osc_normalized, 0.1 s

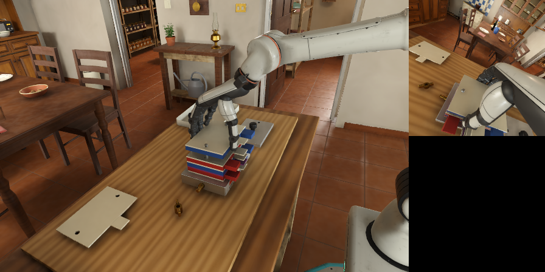R 599 35 153, 0 14 -99, 99 -11 -2, 115, tips 22 -1 177, 30 134 178, 5 137 178, -18 139 173, -39 133 153. Base. Camera 302 627 566, 41 -75 -52, -89 -46 -5

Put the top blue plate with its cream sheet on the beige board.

[0.001, -0.001, 0.054, 0.000, 0.000, 0.000, -0.47, 0.000, 0.000, 0.000, 0.000, 0.000, 0.000, 0.000, 0.000, 0.000, 0.000, 0.000, 0.000, 0.000, 0.000, 0.000, 0.000, 0.000, 0.000]
